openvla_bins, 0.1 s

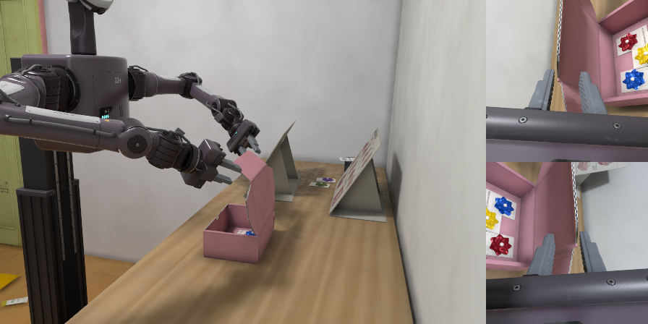R -29 31 1030, 70 27 66, 59 -74 -31, 30. L 30 -22 1255, 32 59 -74, -58 74 34, 30. Base. Camera 503, 2 -97 -23

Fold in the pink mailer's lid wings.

130 133 120 123 129 154 70 134 130 135 145 117 145 70 128 128 128
